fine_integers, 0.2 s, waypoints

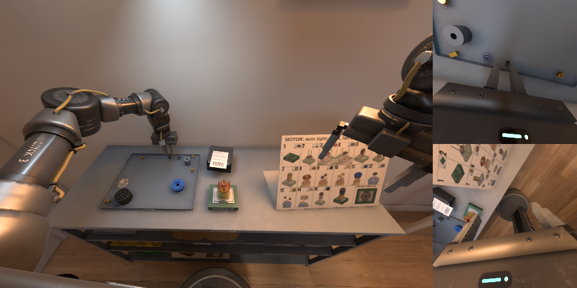R 359 -267 340, 0 0 -100, -64 -77 0, 110. L 629 309 52, 0 0 -100, -13 99 0, 22. Base. Camera 133 9 589, 73 8 -67, 11 -99 0
35926,-26717,33963,-29568,10594,-3,11000,62874,30870,5171,1995,-31341,-2,2200,0,0,0

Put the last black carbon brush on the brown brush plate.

35941,-26716,33955,-29570,10593,-2,11000,62878,30968,4954,1987,-31340,-1,2200,1,0,0
